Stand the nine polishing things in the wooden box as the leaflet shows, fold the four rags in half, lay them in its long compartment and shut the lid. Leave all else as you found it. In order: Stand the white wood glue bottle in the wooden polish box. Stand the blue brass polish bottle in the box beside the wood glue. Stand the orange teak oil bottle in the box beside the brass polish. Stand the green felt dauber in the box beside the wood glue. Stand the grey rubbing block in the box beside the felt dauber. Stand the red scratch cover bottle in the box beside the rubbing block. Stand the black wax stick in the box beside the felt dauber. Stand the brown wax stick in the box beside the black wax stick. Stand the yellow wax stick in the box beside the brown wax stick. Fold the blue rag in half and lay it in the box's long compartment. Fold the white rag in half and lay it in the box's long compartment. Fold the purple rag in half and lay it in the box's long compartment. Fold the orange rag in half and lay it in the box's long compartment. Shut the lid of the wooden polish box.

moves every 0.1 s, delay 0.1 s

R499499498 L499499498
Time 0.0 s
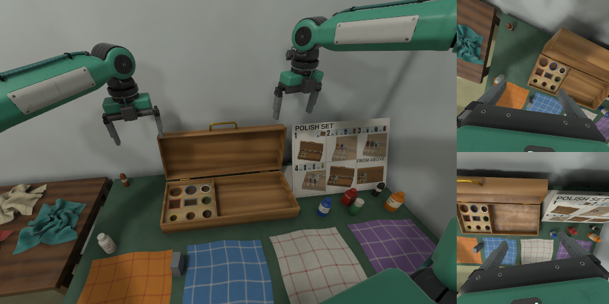C539 R551570387500600499594500534110e612502318 L436580370500600501594500534110e384536292 E480539

E502510
E507535
E513563
E517581
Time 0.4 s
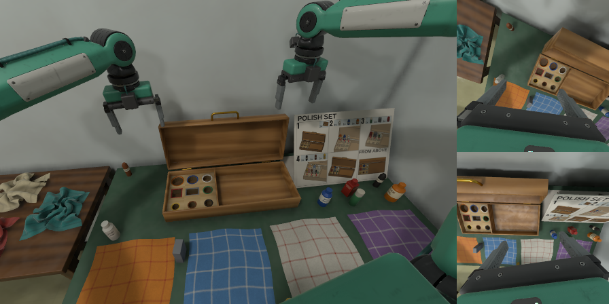C546 R555568388500600499595500532110e615500317 L439578374500600500595500531110e386534297 E482546

E516578
E511554
hold
hold
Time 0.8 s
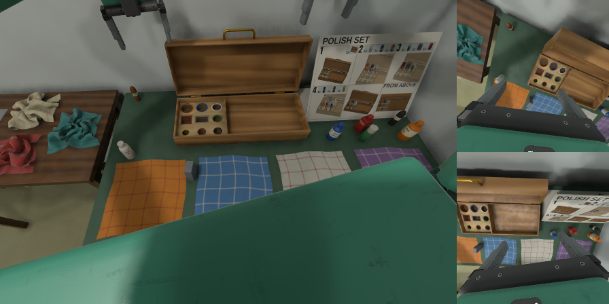C561 R563563390500600499596500526110e619495316 L447573382500600500597500526110e390530308 E485561

hold
hold
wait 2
L497501495
L494504491501501500496
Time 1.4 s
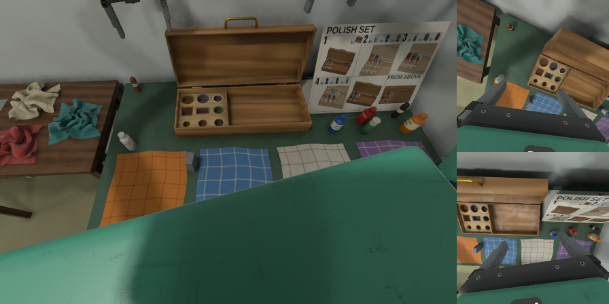C562 R564563390500600499597500526110e619495316 L448573382500600500597500525110e390529309 E485562

L489507486
L485510482501501500494
L481513477502502500500
L479515473503503500493
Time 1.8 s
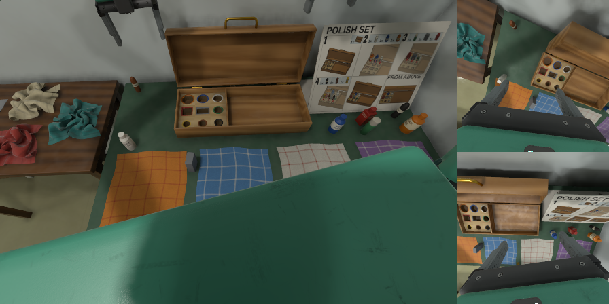C562 R564563390500600499597500526110e619495316 L443576377500600502597500524100e383531305 E485562

L477516471503504500500
L476517470503504501491e471507475
L476518470503504501500
L476517470503504500492
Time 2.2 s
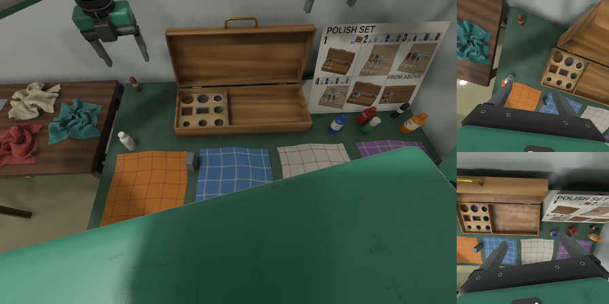C562 R564563390500600499597500526110e620495316 L432585364499600508598500518084e366536291 E485562

L476518470503505500500
L476518470503505501491
R500499499 L477521471503504501500
L479524473503504500493
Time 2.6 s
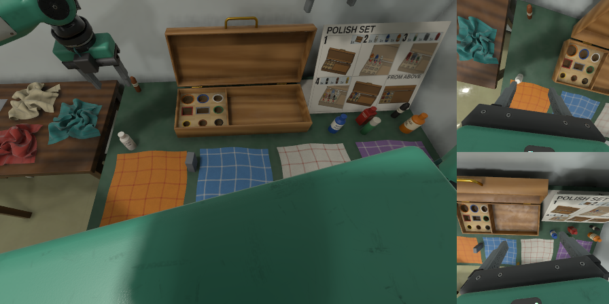C562 R564563390500600499597500526110e620495316 L423592353499599512599500512067e357540280 E485562

L482528477503504500500e483512472
L485532481502503501494e488513479
R500499499 L489535485501502501500e492515485
L492536489501501500497e496514490
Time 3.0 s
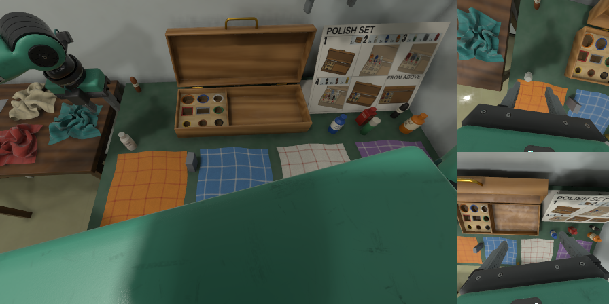C562 R564564390500600499597500526110e620495316 L414608342499599517600500506054e348548266 E485562

L496532494
L498525497
L500519498
L500512499
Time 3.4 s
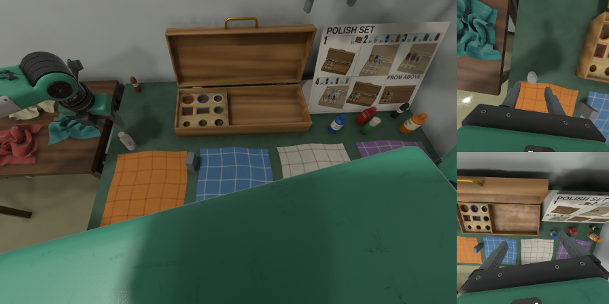C562 R564563390500600499597500526110e620495316 L413619340499598517600500505051e348552265 E485562

L500505499
hold
L500499499
hold
hold
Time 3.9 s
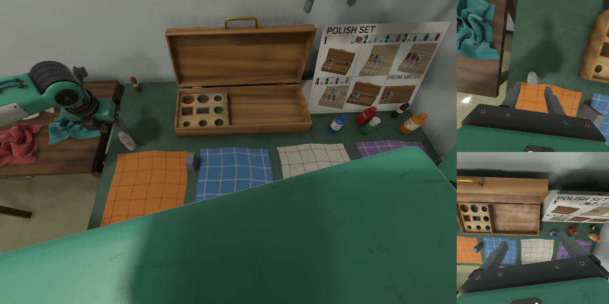C562 R564563390500600499597500526110e620495316 L413623340499598517600500505051e348553265 E485562

hold
L500498499
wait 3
L500503499500500500497
L501507500
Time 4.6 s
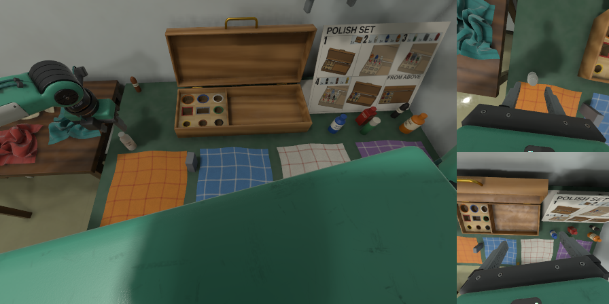C562 R564563390500600499597500526110e620495316 L413623340499598517600500505050e348554265 E485562

L501512501500500500495
L501517501500500500490
L501519501
L500518501
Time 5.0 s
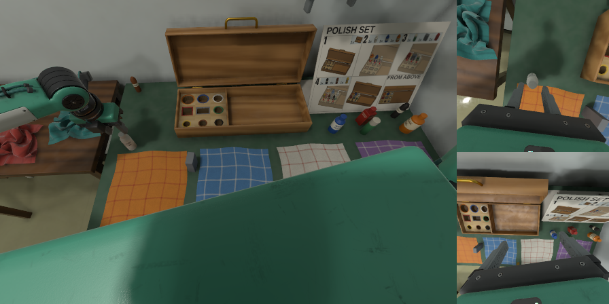C562 R564563390500600499597500526110e619495316 L413628341499599517600500505038e349556266 E485562

L500514500
L500509500
L500504500
L500501499500500500497
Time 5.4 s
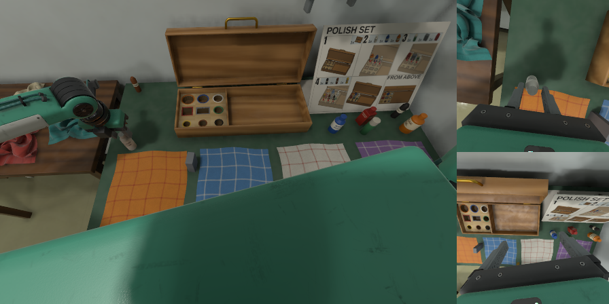C562 R564563390500600499597500526110e620495316 L413635342499599517600500505038e349559267 E485562

L500499499500500500497
L500499499500500500463
hold
hold
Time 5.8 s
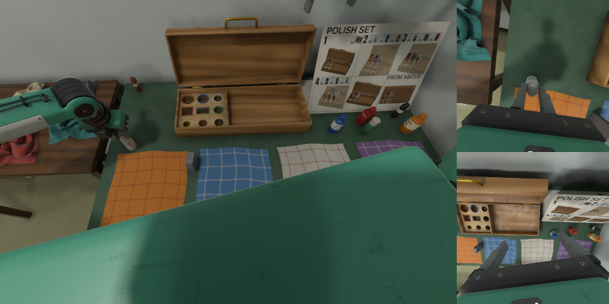C562 R564563390500600499597500526110e620495316 L413635342499599517600500505019e349559267 E485562

hold
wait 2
L500494499
L500487499e500491502
L500479499
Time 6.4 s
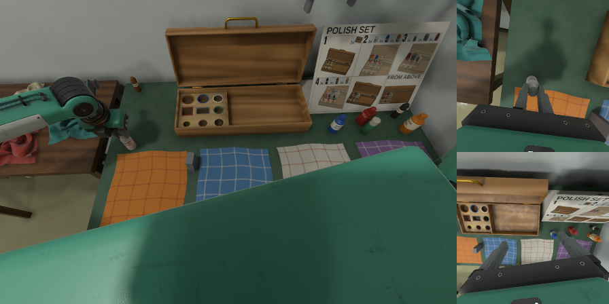C562 R564563390500600499597500526110e620495316 L413633342499599517600500505019e349559267 E485562

L501472499
L503465501
L505460503
L514462509
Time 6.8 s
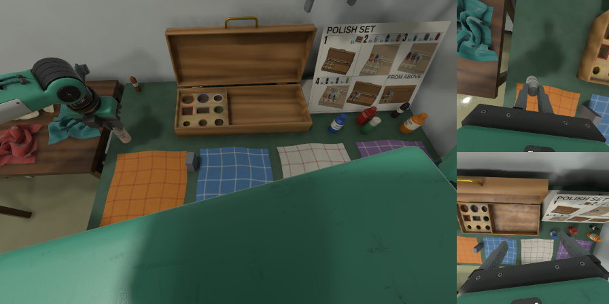C562 R564563390500600499597500526110e620495316 L414618342499598517600500505020e349551267 E485562

L524468515
L532479520e520491535
L537489523e525494539
L539496524e528498540
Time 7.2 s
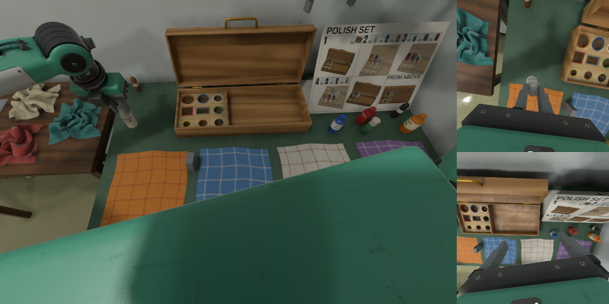C562 R564563390500600499597500526110e619495316 L427609351499599517600500505020e357548281 E485562

L539499524e531501538
L538499524e532499536
L538499524501500500500
L538497525
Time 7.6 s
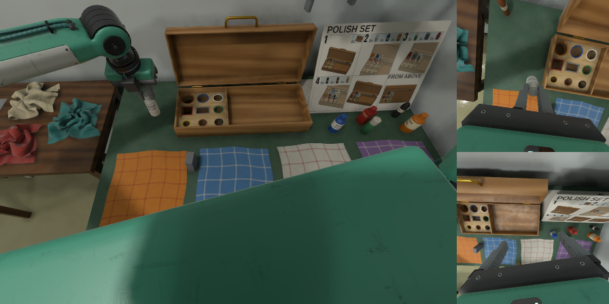C562 R564562390500600499597500526110e619495316 L443608360499599517600500505020e367546293 E485562

L538499524
L539499524
L538499524
L538498524e540500524
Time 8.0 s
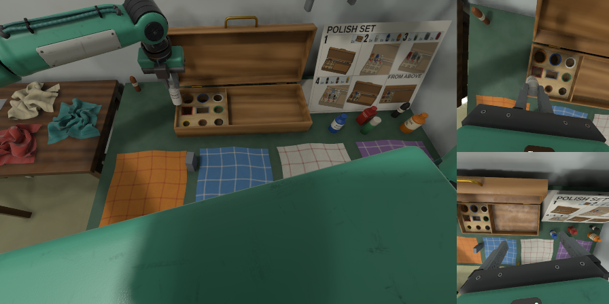C562 R564562390500600499597500526110e619495316 L462607373499599517600500505020e387548309 E485562

L538498524e541500522
L538499524e543501520
L537500523e544503518
L536503523e544504515
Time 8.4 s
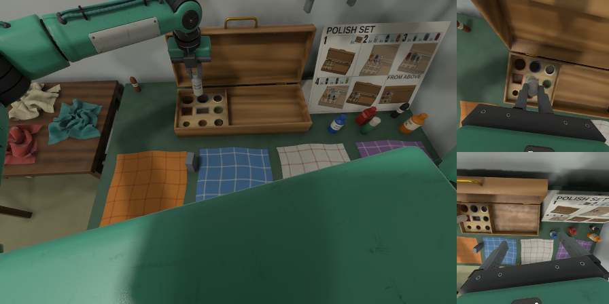C562 R564563390500600499597500526110e619495316 L479608384499599517600500505020e406548318 E485562

L533508520
L524514514
L514518509
L505517504
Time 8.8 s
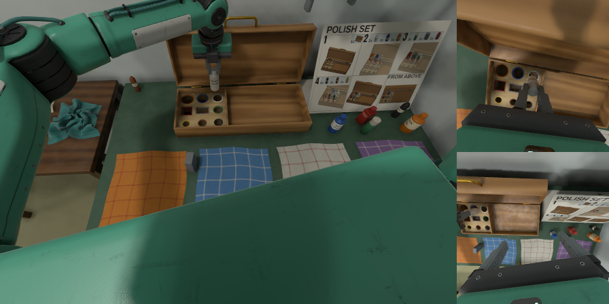C562 R564563390500600499597500526110e619495315 L490613391499599517600500505020e418550321 E485562

L500512500
L499505498
hold
hold
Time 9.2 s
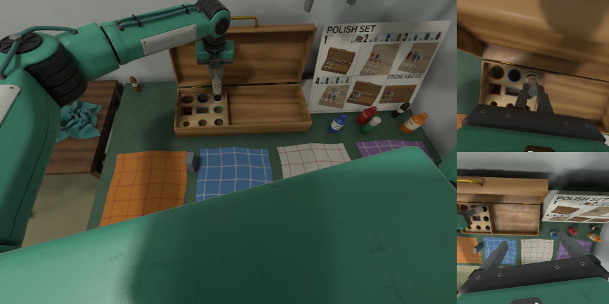C562 R564563390500600499597500526110e619495316 L491617392499598517600500505020e420554322 E485562

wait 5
L499499498
hold
hold
L499499499
L499501499
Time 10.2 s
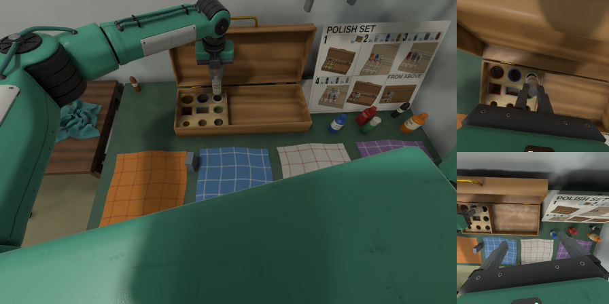C562 R564563390500600499597500526110e619495316 L491617392499598517600500505020e420554322 E485562

L499503499
L500504499
L500505499
L500505498
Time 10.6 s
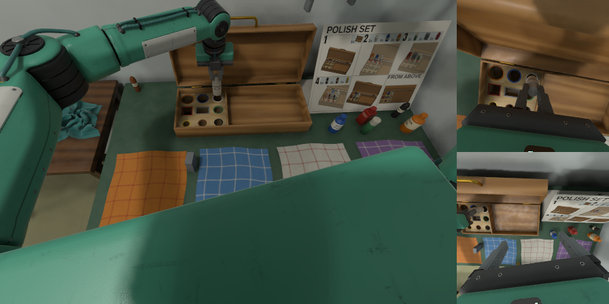C562 R564563390500600499597500526110e619495316 L491619392499599517600500505020e420555322 E485562

L499504498
L499504499
L499504499
L500504498
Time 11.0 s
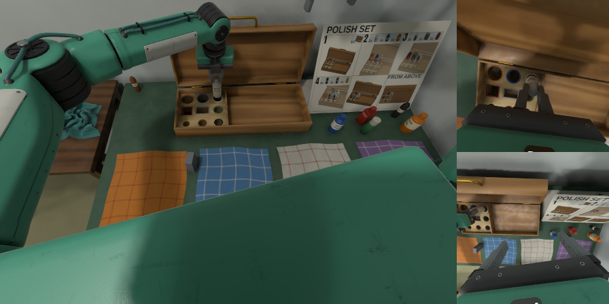C562 R564563390500600499597500526110e619495316 L491622392499598517600500505019e421556321 E485562

L500504498
L500504499
L499505499
L499505499
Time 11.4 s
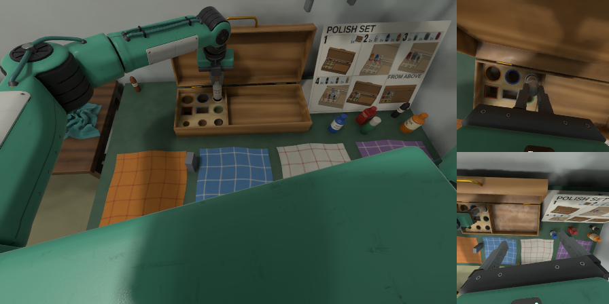C562 R564563390500600499597500526110e619495316 L491624392499599517600500505019e421558321 E485562

L499504499
L499504498
L499504498
L499504499e503500500
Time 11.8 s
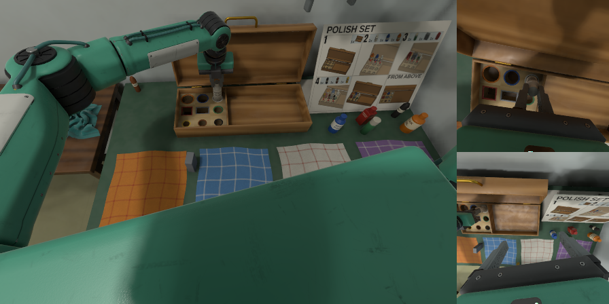C562 R564563390500600499597500526110e619495316 L491627392499598517600500505019e421560321 E485562

L499504499
L499504499
L499504499
L500504499
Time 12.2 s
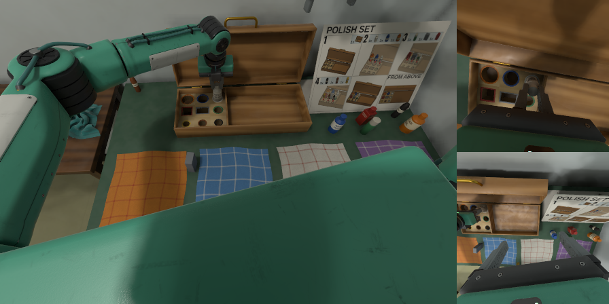C562 R564563390500600499597500526110e619495316 L491630392499599517600500505019e422560321 E485562

L500505498
L499505498
L499504499
L499504499
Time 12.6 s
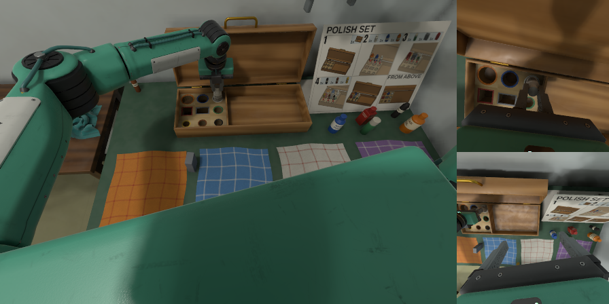C562 R564563390500600499597500526110e619495316 L491632392499598517600500505019e422562321 E485562

L499503498
L499499499
hold
hold
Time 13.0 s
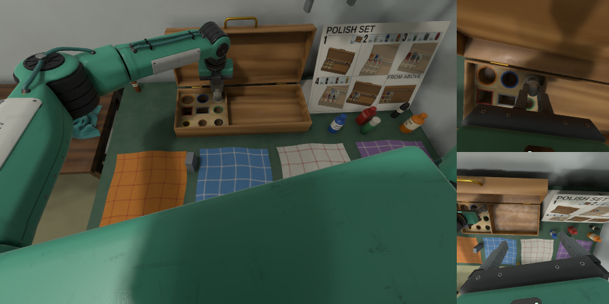C562 R564563390500600499597500526110e619495316 L491632392499599517600500505019e422562321 E485562

hold
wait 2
L500499498500500500514
hold
hold
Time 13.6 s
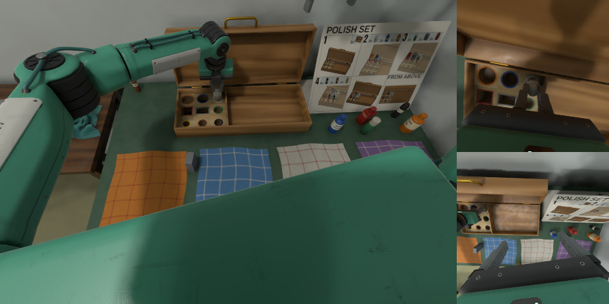C562 R564563390500600499597500526110e619495316 L491632392499599517600500505023e422562321 E485562

hold
hold
L499495499
L499489499
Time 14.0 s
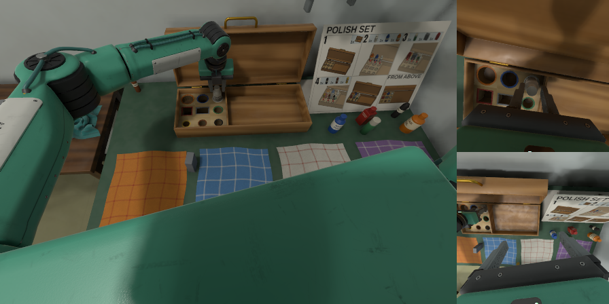C562 R564563390500600499597500526110e619495316 L491633392499599517600500505034e422562321 E485562

L499482499
L499475498
L496468496
L492462493
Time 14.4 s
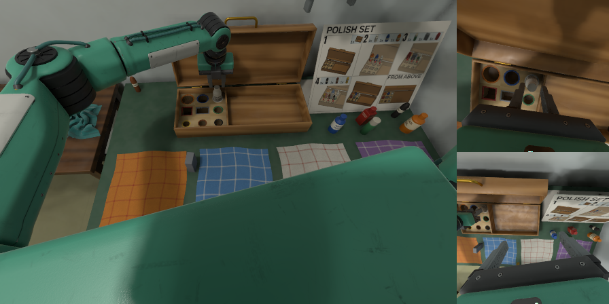C562 R564563390500600499597500526110e619495316 L491624392499599517600500505034e420557321 E485562

L484464484500501500500e480479498
L476471477499501500500
L469482471498501500500
L466492468498501500503
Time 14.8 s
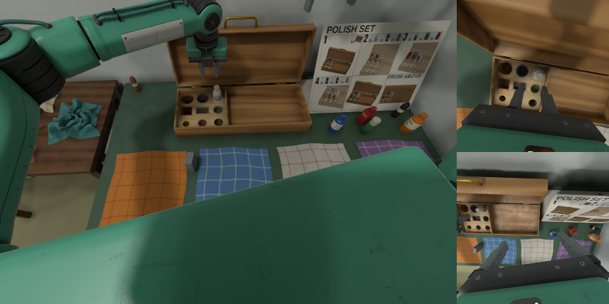C562 R564563390500600499597500526110e619495316 L483610384499599517600500504034e406549318 E485562

L465496467498502500500e461496485
L466497467497502500503
L466497466496502500500
L465498466496503500500
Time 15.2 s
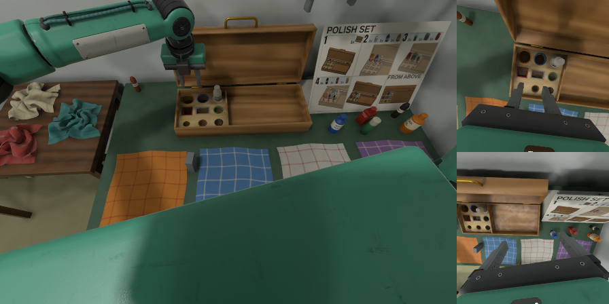C562 R564563390500600499597500526110e619495316 L468608370499599514600500501039e388548310 E485562

L465498467496503500500
L465498466496503500505e468499477
Re497498503 L465498466496503500500e468497474
L466497466496502500500e470498473
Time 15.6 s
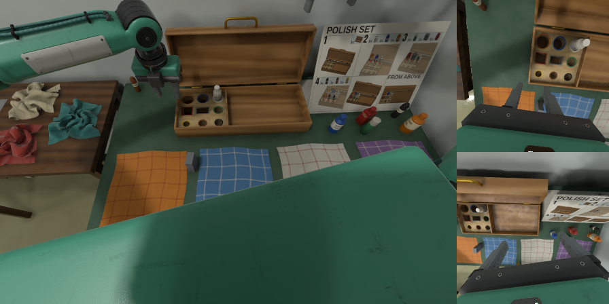C562 R564563390500600499597500526110e619495316 L453608356500600508600501497044e373548299 E485562

L465497466496502500500e469500470
L465497467497503500504e472500469
L466497468497502500500e472499467
L468498468497502500500e476500468
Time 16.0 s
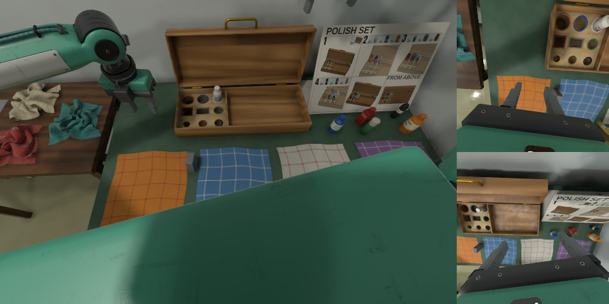C562 R564563390500600499597500526110e619495316 L439607344500600504600500493048e362547288 E485562

L472497473e480499471
Re498502503 L476498477498501501500
L482498483
L488498488
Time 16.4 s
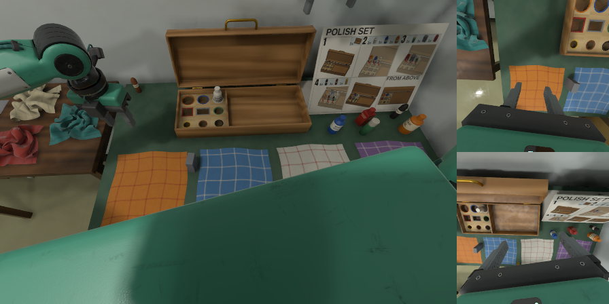C562 R564563390500600499597500526110e620495316 L427606332500600501600500491048e353547275 E485562

L494498494
L498499497
hold
hold
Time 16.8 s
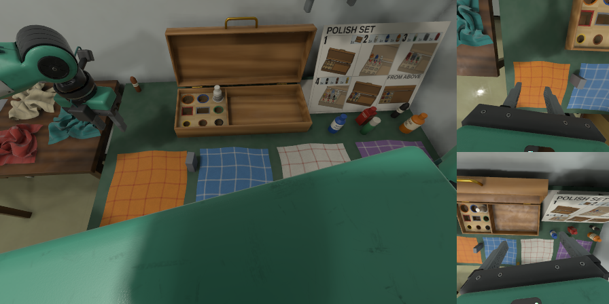C562 R564563390500600499597500526110e619495316 L423605329499600501600501491048e350547270 E485562

hold
hold
L500500499
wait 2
R503502496
R506505493501501500496
R511509489
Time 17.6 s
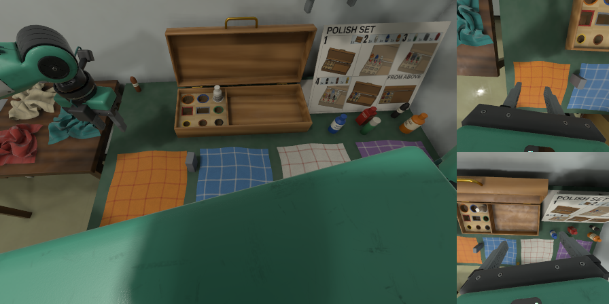C562 R565564389500600499597500526109e621496315 L424605329499600501600501491048e351547270 E485562

R516513485501501500494 L501499499
R521517481502502500500
R524520478503503500493
R525522476503504501500
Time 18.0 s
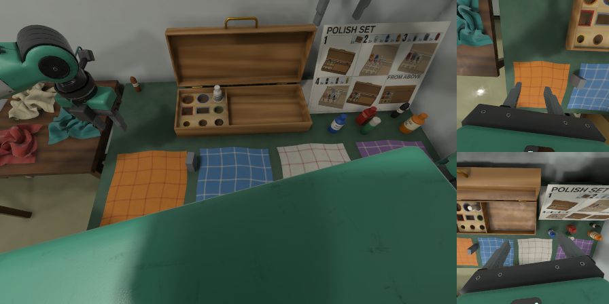C562 R572570383500600502597500523093e632501308 L424605329499600501600501491048e351547271 E485562

R526523475503505501491
R527523475504505500500
R527524476504504500492
R526524476503504500500
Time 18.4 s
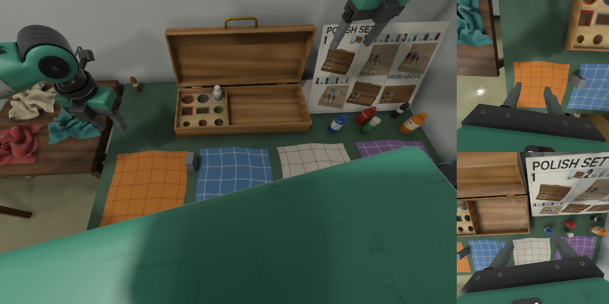C562 R584581372499600508599500516077e646517295 L424605329499600501600501491048e351547271 E485562

R525523476503505500491e528568474
R520523480503504500500e521585480 Le500497502
R515522485502503500500
R514522486502503500493e500577487
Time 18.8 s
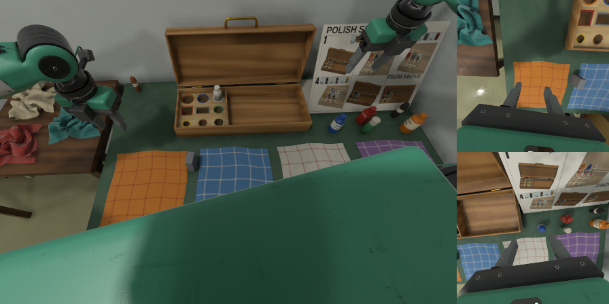C562 R592590365499599513599500511067e654543288 L424605329499600501600501491048e350547271 E485562

R514528486502503500500e497569480
R515535486502503500494e494555477
R512538489502503499500
R507538492501502499497
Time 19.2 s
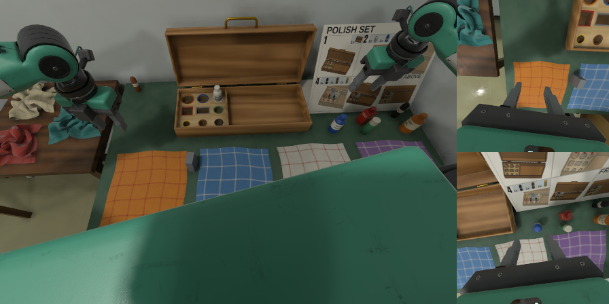C562 R599606359498599517600501506054e653580276 L424605329499600501600501491048e350546271 E485562

R503532496
R501527498
R500518499
R500512498
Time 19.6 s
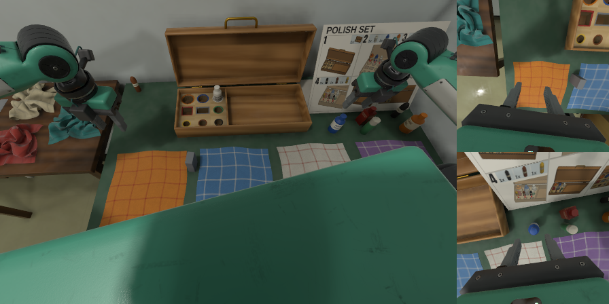C562 R601620357499599517600500505051e651585272 L424605329499600501600501491048e350546271 E485562

R500505498
hold
hold
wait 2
R499498498
